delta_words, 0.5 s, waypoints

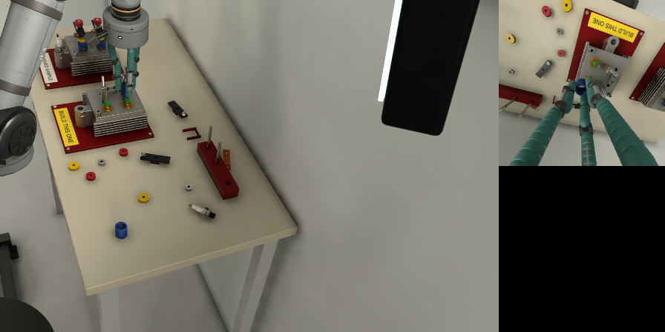R -186 808 1051, -1 100 -1, -100 -1 9, 24. Base. Camera 1808, 10 70 71, 99 -15 0

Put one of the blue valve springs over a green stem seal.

R left 4 down 23 away 25 tipaway 0 close 7 B500500499
